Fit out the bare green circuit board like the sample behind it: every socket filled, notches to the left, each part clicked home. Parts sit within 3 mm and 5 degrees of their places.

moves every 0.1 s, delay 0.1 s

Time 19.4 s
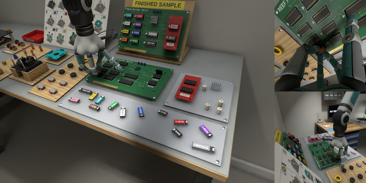C540 R452594398499600500455500411012t500485646i600467640m508511646r492511646l411471645e437452336

R500502499m499494497r501494497
R500502499
hold
R500500499
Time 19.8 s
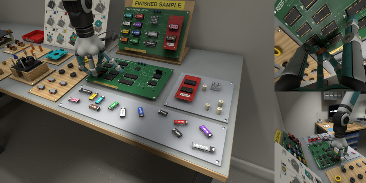C540 R452595398500600500455500411013t500485646i600467640m508511646r492511646l411471645e437452336

hold
hold
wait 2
R500499499500501500500
R501499499500502500500
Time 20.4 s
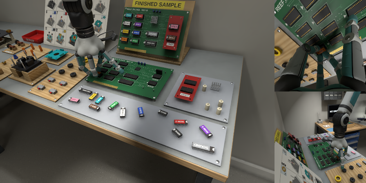C540 R452595398500600500455500411013t500485646i600467640m508511646r492511646l411471645e437453336

hold
hold
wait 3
Rt500505498m499497499r500497499
R500500498t500501500m500499500r501500500
